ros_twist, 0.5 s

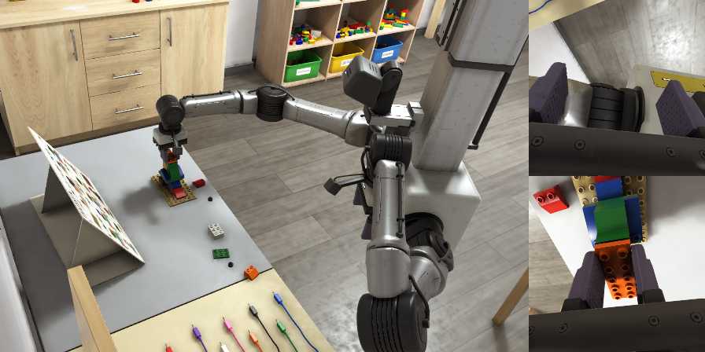R 682 -317 125, 0 0 -100, 86 51 0, 31. L 200 221 427, 1 1 -100, 1 -100 -1, 94. Base. Camera 526 1004 1182, -9 -76 -64, -99 2 11

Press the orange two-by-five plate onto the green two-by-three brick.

right_twist: {linear: {x: 0.000, y: 0.001, z: -0.006}, angular: {x: 0.01, y: 0.00, z: -0.01}}
right_gripper: {position: 0.042}
left_twist: {linear: {x: 0.000, y: 0.000, z: 0.000}, angular: {x: 0.00, y: 0.00, z: 0.00}}
left_gripper: {position: 0.094}
cmd_vel: {linear: {x: 0.000, y: 0.000}, angular: {z: 0.000}}
